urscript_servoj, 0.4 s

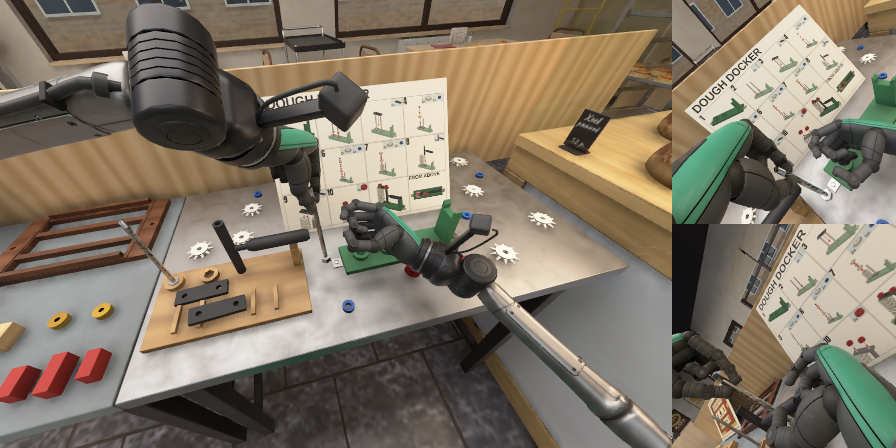R joints 37 33 -40 107 123 -24 11, 503 58 126, -26 96 11, 97 25 6, 15, tips 17 25 106, 17 68 108, 6 44 74, -10 40 66, -21 40 59. L joints 117 56 -82 132 67 -81 76, 488 95 192, 8 -10 -99, -99 7 -9, 0, tips 15 -38 124, 16 -56 126, 7 -45 63, -10 -43 56, -22 -42 51. Torso joints 134. Base. Head 8 28. Camera 211 13 412, 71 12 -69, 13 -99 -4
servoj([0.6486, 0.5749, -0.6988, 1.8664, 2.1471, -0.4243, 0.1867]) # right
rq_move(214) # right
set_thumb([0.017, 0.025, 0.106]) # right
set_index([0.017, 0.068, 0.108]) # right
set_middle([0.006, 0.044, 0.074]) # right
set_ring([-0.010, 0.040, 0.066]) # right
set_little([-0.021, 0.040, 0.059]) # right
servoj([2.0420, 0.9767, -1.4304, 2.3038, 1.1708, -1.4179, 1.3180]) # left
rq_move(255) # left
set_thumb([0.015, -0.038, 0.124]) # left
set_index([0.016, -0.056, 0.126]) # left
set_middle([0.007, -0.045, 0.063]) # left
set_ring([-0.010, -0.043, 0.056]) # left
set_little([-0.022, -0.042, 0.051]) # left
set_torso([0.134])
set_base([0.000, 0.000, 0.0000])
set_head([0.1401, 0.4837])

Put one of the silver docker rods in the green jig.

servoj([0.7833, 0.8455, -0.7983, 2.0071, 2.0410, -0.3274, 0.4327]) # right
rq_move(213) # right
set_index([0.017, 0.068, 0.107]) # right
servoj([2.0701, 0.9786, -1.4568, 2.3038, 1.1792, -1.4061, 1.3232]) # left
set_thumb([0.016, -0.047, 0.121]) # left
set_index([0.018, -0.047, 0.123]) # left
set_ring([-0.010, -0.042, 0.056]) # left
